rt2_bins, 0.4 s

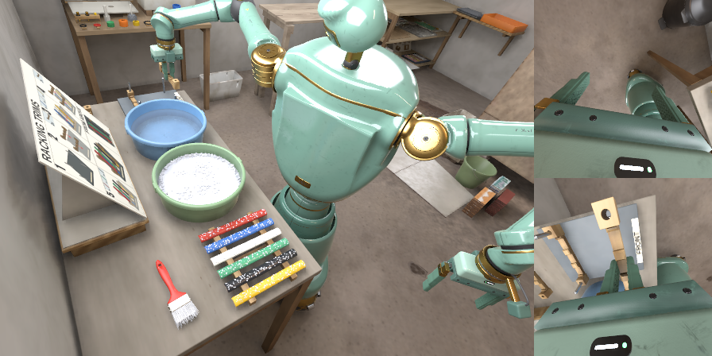R 91 -708 907, 1 0 -100, -94 35 0, 15. L 300 472 935, 1 0 -100, 34 -94 1, 110. Base. Camera 827 216 1520, -63 -33 -70, -58 80 15

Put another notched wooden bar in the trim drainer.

0 128 128 128 128 128 128 255 128 128 128 128 128 128 0 130 137 125
